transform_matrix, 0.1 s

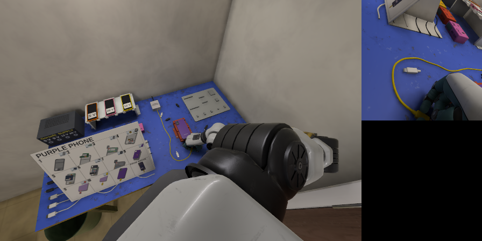R 206 -322 -3, -5 9 -99, 89 46 0, 1, tips 18 35 106, 18 58 108, 7 43 68, -9 41 60, -21 40 54. Base. Head -47 55. Camera 38 -58 736, 39 -41 -82, -73 -68 0
matrix: -0.458 0.888 -0.046 0.206 0.883 0.461 0.089 -0.322 0.100 0.000 -0.995 -0.003; gripper: 0.001; thumb: 0.018 0.035 0.106; index: 0.018 0.058 0.108; middle: 0.007 0.043 0.068; ring: -0.009 0.041 0.060; little: -0.021 0.040 0.054
base: 0.000 0.000 0.000
head: -0.817 0.961

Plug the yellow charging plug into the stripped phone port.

matrix: -0.459 0.888 -0.045 0.206 0.883 0.461 0.089 -0.322 0.100 0.001 -0.995 -0.003; gripper: 0.000; thumb: 0.018 0.037 0.105; index: 0.019 0.055 0.106; middle: 0.007 0.043 0.069; ring: -0.010 0.041 0.060
